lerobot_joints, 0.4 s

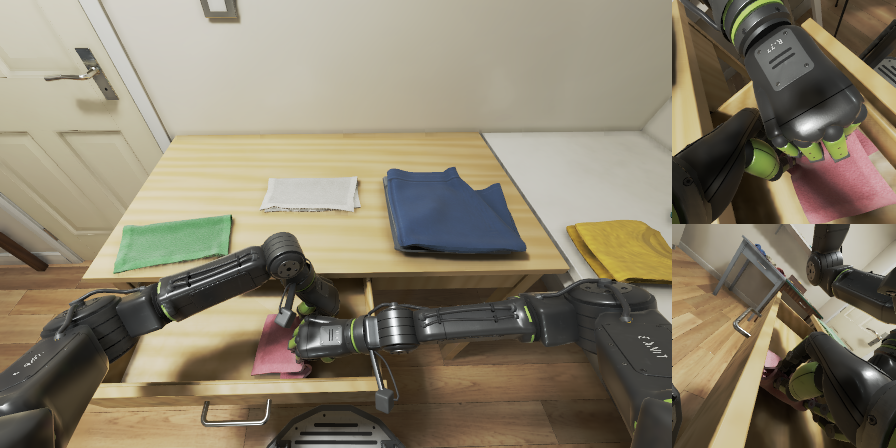R joints 53 34 -104 113 37 -14 6, 271 69 736, 7 39 -92, -1 92 40, 3, tips 14 34 125, 22 51 126, 4 52 128, -13 48 122, -27 49 109. L joints 44 29 -69 104 61 -79 -22, 348 55 729, -7 32 -94, 0 95 32, 2, tips 15 -31 124, 22 -48 125, 2 -47 125, -13 -47 122, -28 -49 110. Torso joints 380. Base. Head 0 49. Camera 100 0 1346, 66 0 -75, 0 -100 0
{"right_j1.pos": 52.8, "right_j2.pos": 34.2, "right_j3.pos": -103.6, "right_j4.pos": 113.2, "right_j5.pos": 36.7, "right_j6.pos": -13.6, "right_j7.pos": 6.4, "right_grip.pos": 3, "right_thumb_x.pos": 14.2, "right_thumb_y.pos": 33.6, "right_thumb_z.pos": 124.9, "right_index_x.pos": 22.3, "right_index_y.pos": 51.3, "right_index_z.pos": 126.0, "right_middle_x.pos": 4.4, "right_middle_y.pos": 52.4, "right_middle_z.pos": 127.9, "right_ring_x.pos": -13.1, "right_ring_y.pos": 47.7, "right_ring_z.pos": 122.4, "right_little_x.pos": -27.5, "right_little_y.pos": 49.2, "right_little_z.pos": 109.1, "left_j1.pos": 43.9, "left_j2.pos": 28.6, "left_j3.pos": -69.4, "left_j4.pos": 104.3, "left_j5.pos": 60.9, "left_j6.pos": -79.0, "left_j7.pos": -21.9, "left_grip.pos": 2, "left_thumb_x.pos": 15.2, "left_thumb_y.pos": -30.6, "left_thumb_z.pos": 124.2, "left_index_x.pos": 21.7, "left_index_y.pos": -47.9, "left_index_z.pos": 124.9, "left_middle_x.pos": 2.4, "left_middle_y.pos": -46.6, "left_middle_z.pos": 124.9, "left_ring_x.pos": -12.9, "left_ring_y.pos": -47.1, "left_ring_z.pos": 121.6, "left_little_x.pos": -27.9, "left_little_y.pos": -49.0, "left_little_z.pos": 109.6, "t1.pos": 380.3, "forward.pos": 0.0, "left.pos": 0.0, "turn_left.pos": 0.0, "pan.pos": 0.1, "tilt.pos": 48.8}

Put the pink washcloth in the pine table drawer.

{"right_j1.pos": 56.7, "right_j2.pos": 37.9, "right_j3.pos": -107.6, "right_j4.pos": 115.4, "right_j5.pos": 38.7, "right_j6.pos": -15.4, "right_j7.pos": 5.5, "right_grip.pos": 0, "right_thumb_x.pos": 19.5, "right_thumb_y.pos": 72.9, "right_thumb_z.pos": 105.6, "right_index_x.pos": 18.0, "right_index_y.pos": 27.6, "right_index_z.pos": 114.8, "right_middle_x.pos": 5.3, "right_middle_y.pos": 37.0, "right_middle_z.pos": 119.3, "right_ring_x.pos": -12.8, "right_ring_y.pos": 47.4, "right_ring_z.pos": 121.8, "right_little_x.pos": -27.4, "right_little_y.pos": 49.2, "right_little_z.pos": 109.1, "left_j1.pos": 42.1, "left_j2.pos": 24.9, "left_j3.pos": -69.1, "left_j4.pos": 101.2, "left_j5.pos": 60.0, "left_j6.pos": -74.3, "left_j7.pos": -22.9, "left_grip.pos": 0, "left_thumb_x.pos": 19.9, "left_thumb_y.pos": -67.6, "left_thumb_z.pos": 107.3, "left_index_x.pos": 18.2, "left_index_y.pos": -28.2, "left_index_z.pos": 114.7, "left_middle_x.pos": 5.6, "left_middle_y.pos": -37.3, "left_middle_z.pos": 119.6, "left_ring_x.pos": -12.9, "left_ring_y.pos": -47.0, "left_ring_z.pos": 121.6, "left_little_x.pos": -27.7, "left_little_y.pos": -49.4, "left_little_z.pos": 109.6, "t1.pos": 380.3, "forward.pos": 0.1, "left.pos": 0.0, "turn_left.pos": 0.0, "pan.pos": 0.0, "tilt.pos": 48.8}
